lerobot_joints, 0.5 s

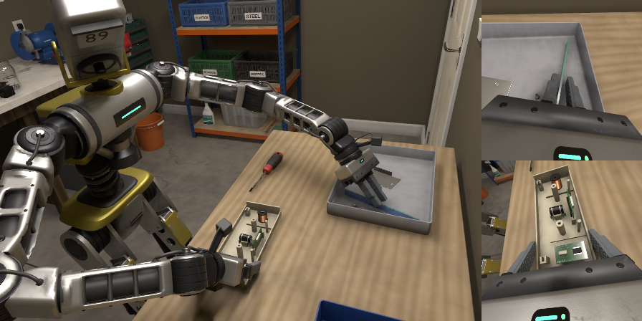R joints 61 59 -78 99 -58 53 -72, 423 -142 19, -1 77 -64, 100 2 0, 99. L joints 71 26 -75 58 -115 44 11, 700 151 32, 63 -27 -73, -39 -92 0, 17. Torso joints 389. Base. Camera 719 -639 622, -38 77 -51, 91 39 -10
{"right_j1.pos": 60.6, "right_j2.pos": 59.3, "right_j3.pos": -78.4, "right_j4.pos": 99.1, "right_j5.pos": -58.2, "right_j6.pos": 53.2, "right_j7.pos": -72.2, "right_grip.pos": 90, "left_j1.pos": 71.2, "left_j2.pos": 26.1, "left_j3.pos": -75.2, "left_j4.pos": 58.3, "left_j5.pos": -115.3, "left_j6.pos": 43.8, "left_j7.pos": 11.3, "left_grip.pos": 15, "t1.pos": 388.9, "forward.pos": 0.0, "left.pos": 0.0, "turn_left.pos": 0.0}

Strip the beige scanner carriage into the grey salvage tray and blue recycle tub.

{"right_j1.pos": 60.1, "right_j2.pos": 59.0, "right_j3.pos": -78.9, "right_j4.pos": 98.7, "right_j5.pos": -59.1, "right_j6.pos": 52.5, "right_j7.pos": -72.4, "right_grip.pos": 81, "left_j1.pos": 75.1, "left_j2.pos": 30.7, "left_j3.pos": -73.5, "left_j4.pos": 74.3, "left_j5.pos": -110.9, "left_j6.pos": 52.0, "left_j7.pos": 9.7, "left_grip.pos": 21, "t1.pos": 388.3, "forward.pos": 0.0, "left.pos": 0.0, "turn_left.pos": 0.0}
